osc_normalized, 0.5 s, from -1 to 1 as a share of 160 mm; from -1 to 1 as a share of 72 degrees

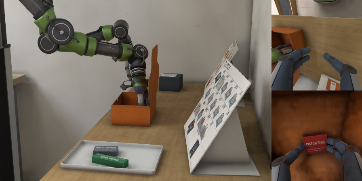R 590 35 903, 17 8 -98, -7 100 7, 53, tips 0 -38 145, 12 33 147, -12 33 147. L 498 239 998, 27 -36 -89, 5 93 -36, 35, tips 0 27 145, 12 -25 147, -12 -26 147. Base. Camera 904 -1536 1367, -21 95 -23, 98 22 -1

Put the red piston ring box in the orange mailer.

[-0.007, -0.011, 0.014, 0.000, 0.000, 0.000, 0.19, 0.000, -0.059, 0.005, 0.000, 0.042, 0.006, 0.000, 0.041, 0.005, 0.000, 0.000, 0.000, 0.000, 0.000, 0.000, 0.45, 0.000, 0.000, 0.000, 0.000, 0.000, 0.000, 0.000, 0.000, 0.000, 0.000, 0.000, 0.000]
